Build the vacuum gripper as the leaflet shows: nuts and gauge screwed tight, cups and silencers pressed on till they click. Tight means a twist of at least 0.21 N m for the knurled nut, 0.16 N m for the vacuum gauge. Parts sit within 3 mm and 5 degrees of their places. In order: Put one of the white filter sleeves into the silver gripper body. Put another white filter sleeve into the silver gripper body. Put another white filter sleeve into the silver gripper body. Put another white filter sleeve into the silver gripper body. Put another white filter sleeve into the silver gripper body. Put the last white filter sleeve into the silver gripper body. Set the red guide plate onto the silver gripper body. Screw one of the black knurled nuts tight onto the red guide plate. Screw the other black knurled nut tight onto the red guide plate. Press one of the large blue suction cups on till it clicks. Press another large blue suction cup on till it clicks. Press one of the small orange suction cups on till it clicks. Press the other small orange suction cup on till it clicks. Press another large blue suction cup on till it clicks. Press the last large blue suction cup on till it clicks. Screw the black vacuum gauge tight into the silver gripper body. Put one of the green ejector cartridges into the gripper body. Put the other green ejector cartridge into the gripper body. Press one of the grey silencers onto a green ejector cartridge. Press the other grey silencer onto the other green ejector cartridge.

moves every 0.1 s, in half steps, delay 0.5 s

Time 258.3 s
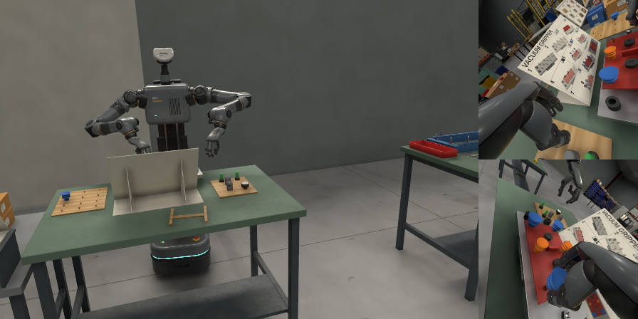C517 R359636717500600500589500455033t516520623i526570624m506571625r486543556e268601781 L455625703500600499546500589038t517480624i526426625m506426625r487459566e498569808

R500510500
R500510500
R500510500
R500510500
R500510500
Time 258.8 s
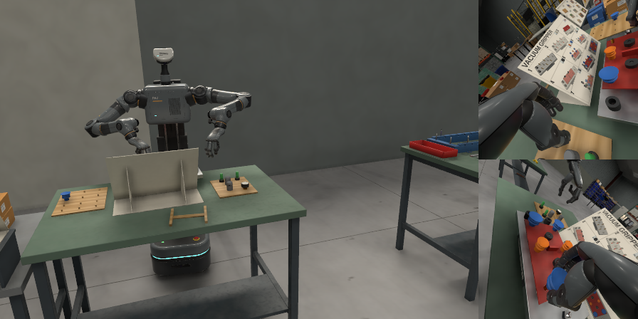C517 R359637717500600500589500455033t516520623i526570624m506571625r486543556e268601782 L455625703500600499546500589038t517480624i526426625m506426625r487459566e498569808

R500510500
R500510500
R500510500
R500510500
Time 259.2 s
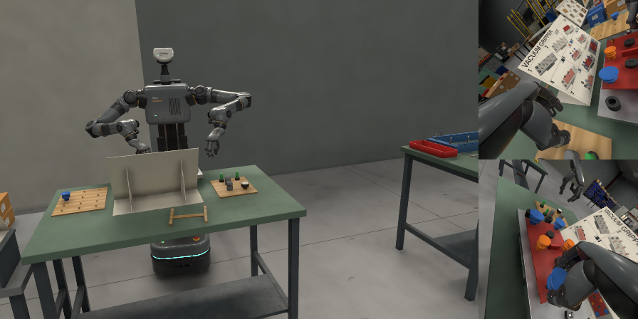C517 R359639717500600500589500455033t516520623i526570624m506571625r486543556e268602782 L455625703500600499546500589038t517480624i526426625m506426625r487459566e498569808

R500510500
hold
R499500498
hold
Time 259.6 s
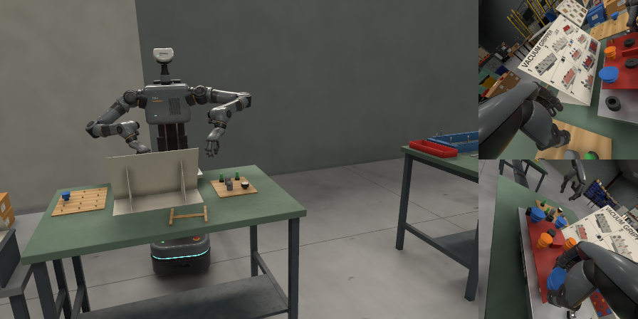C517 R359641717500600500589500455033t516520623i526569624m506571625r486543556e268603783 L455625703500600499546500589038t517480624i526426625m506426625r487459566e498569808

Rt503519496i500493499m500491497
hold
hold
hold
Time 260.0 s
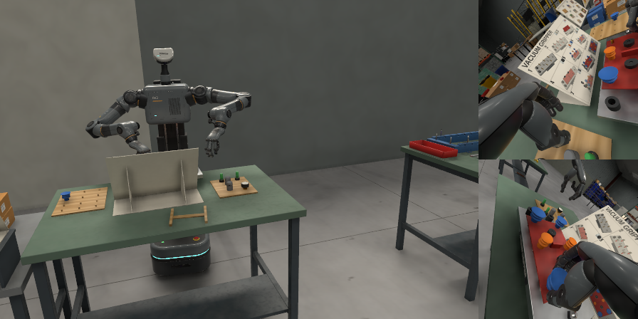C517 R359641717500600499589499455033t516520623i526569624m506570624r486543556e268603783 L455625703500600499546501589038t517480624i526426625m506426625r487459566e498569808

Rt501511498i500496499m500495498
R500500500t500501500i500499500m500499500
R500498500t500499500i500501500m500501500
Rt500499500i500502500m500502500
R500496500t500498500i500503500m500502500
R500492500t500498500i500503500m500503500
R498476501t500492500i501509500m500508500r500499503
R493462498500502500500t500490500i501513500m500512500r500499505
R472460481500508500500t500492500i501511500r500499505
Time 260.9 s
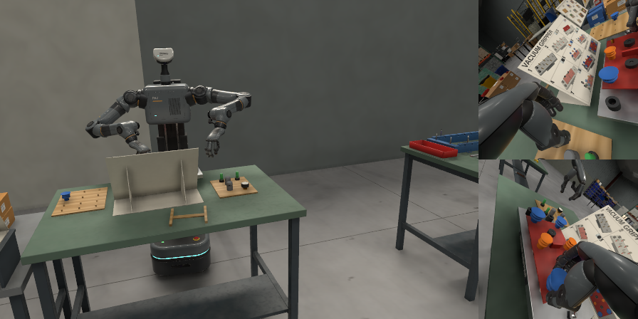C517 R359641717500600500589500455037t516518624i526570625m506571625r486543556e268603783 L455625703500600499546500589038t517480624i526426625m506426625r487459566e498569808

R444466464500514500500t500497500r500499505
R424486453502520499500r500499505
R414504448502522499500m500501500r500499505
R412516446500522500500
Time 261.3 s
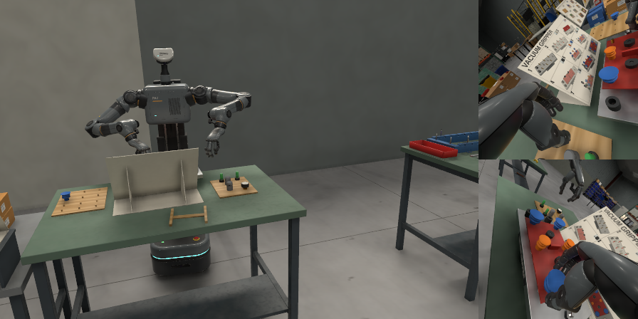C517 R358636716500600500589500454051t516511624i526579625m506579625r487542558e267601782 L455625703500600499546500589038t517480624i526426625m506426625r487459566e498569808

R414522446498522501500r500499502
R416524447500522500500
R416524447500522500500
R414524446500524500500
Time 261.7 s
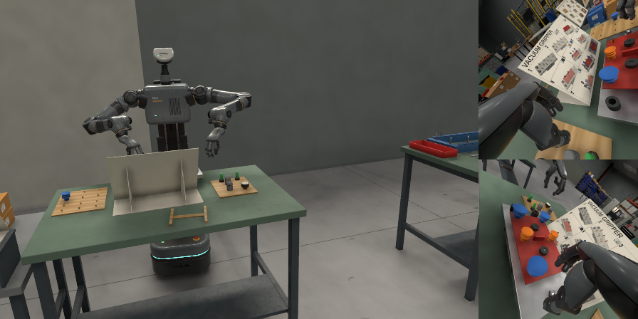C517 R346632708500600500583500444060t516508624i527585625m506585625r487541564e264597783 L455625703500600499546500589038t517480624i526426625m506426625r487459566e498569808

R412524446498524501500
R414524448499522502500
R414524448501522502500
R416524447500522500500
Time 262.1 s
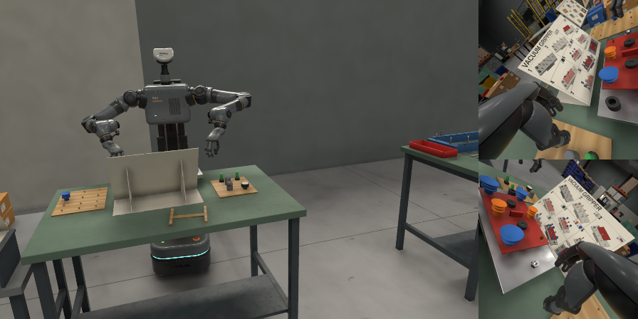C517 R327637696501600500573500432060t516508624i527585625m506585625r487540567e261595787 L455625703500600499546500589038t517480624i526426625m506426625r487459566e498569808

R414524446498522501500
R416524447498522501500
R417524449498522501500
R424522453500520500500
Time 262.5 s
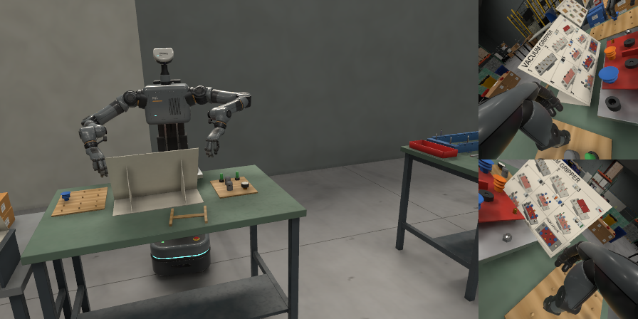C517 R306643683500600501558501419060t516508624i527585625m506585625r487540567e261595786 L455625703500600499546500589038t517480624i526426625m506426625r487459566e498569808

R433520457501518502500
R444516464499516502500
R454518472498512501500
R469518480498508501500
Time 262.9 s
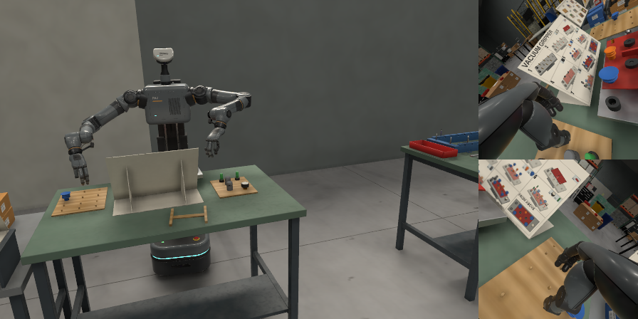C517 R289648673501600501546500411060t516508624i527585625m506585625r487540567e264595782 L455625703500600499546500589038t517480624i526426625m506426625r487459566e498569808

R482520487499506502500
R490512495
hold
R500500500500500500500
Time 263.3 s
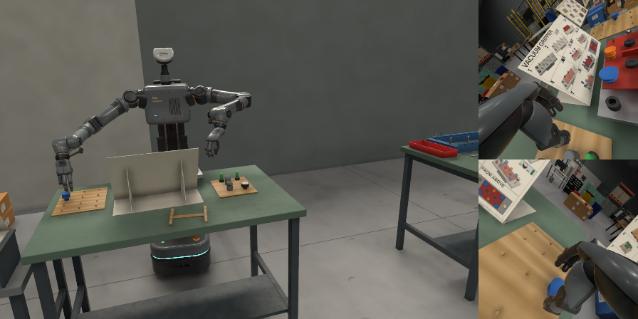C517 R275652664501600501534501406060t516508624i527585625m506585625r487540567e268595775 L455625703500600499546500589038t517480624i526426625m506426625r487459566e498569808

R500500500
hold
R500502500
R500514500
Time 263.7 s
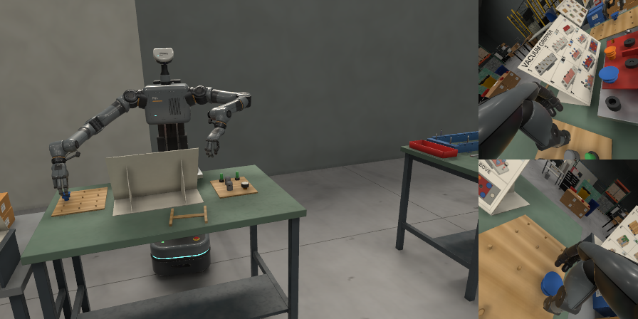C517 R272656661500600500531500405060t516508624i527585625m506585625r487540567e271595771 L455625703500600499546500589038t517480624i526426625m506426625r487459566e498569808

R502526499
R502530499498500499500
R500526500
R500514500500500500500
R500504500
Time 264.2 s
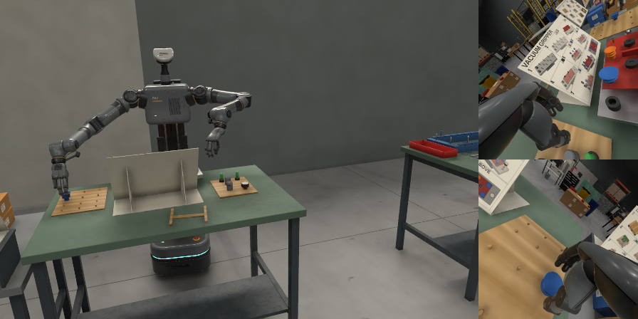C517 R272657661500600500531500405060t516508624i527585625m506585625r487540567e272596771 L455625703500600499546500589038t517480624i526426625m506426625r487459566e498569808

hold
hold
Rt500503500i500498500m500497500
Rt500508500i499492500m500492500
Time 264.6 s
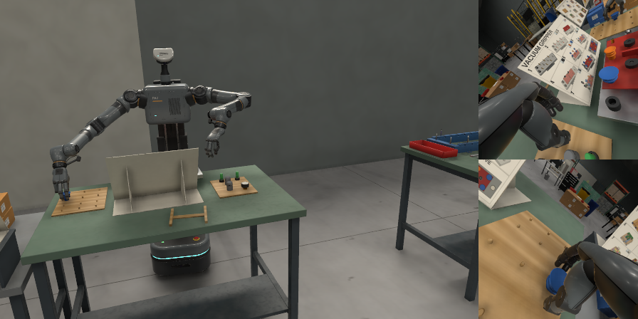C517 R272662661501600500531499405060t516508624i527585625m506585625r487540567e274597770 L455625703500600499546500589038t517480624i526426625m506426625r487459566e498569808

Rt500512500i499489500m500488500
Rt500511500i499488500m500488500
Rt500510500i499489500m500493500
Rt500504500i499494500m500495500
Rt501501499i500499499m500498499
Rt501508498i500497499m500495498r500500498
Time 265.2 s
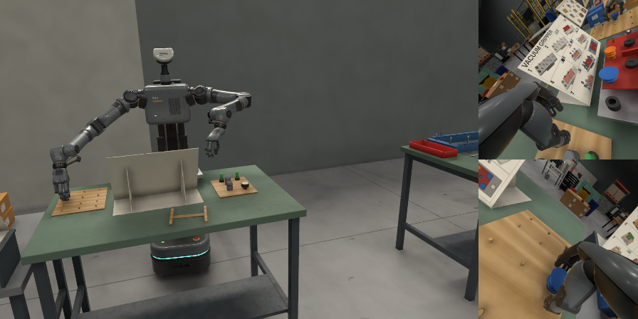C517 R272662661500600500531500405055t516511624i527583625m506582625r487540567e274597770 L455625703500600499546500589038t517480624i526426625m506426625r487459566e498569808

Rt502513498i500495499m500494498r500500497
Rt501512498
Rt501513498i500493499m500493499r500500497
Rm500492498r500500497
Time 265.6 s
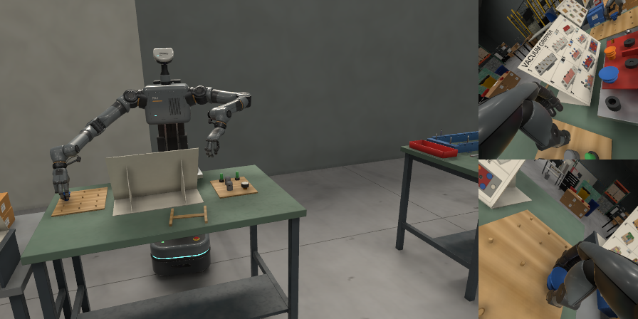C517 R272662661500600500531500405036t516519624i526571625m506572625r487540567e274597770 L455625703500600499546500589038t517480624i526426625m506426625r487459566e498569808

hold
R500496500t500513498r500500497
R500478500
R503460503
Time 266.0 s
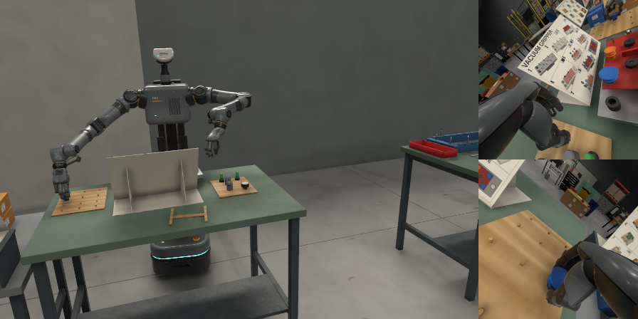C517 R272662661500600500531500405034t517520623i526571625m506572624r487540564e274597770 L455625703500600499546500589038t517480624i526426625m506426625r487459566e498569808

R526448509r500501497
R551446517500498500500
R574458525500496500500t501514497
R587474529500494500500t502516496i500493498m500491497r500501499
